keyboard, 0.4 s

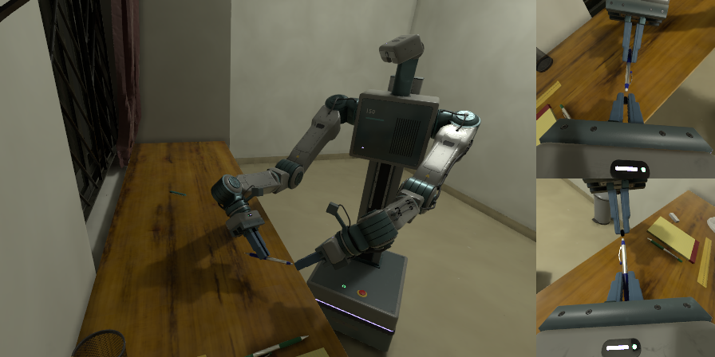R 19 514 663, 55 60 -58, -49 -33 -81, 9. L 115 500 611, -74 66 16, 46 31 83, 7. Camera 1338, 3 40 91, 100 -6 0

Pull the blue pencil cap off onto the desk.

R> x9 L> d1 f17 s6 i9 q11 j3 x7
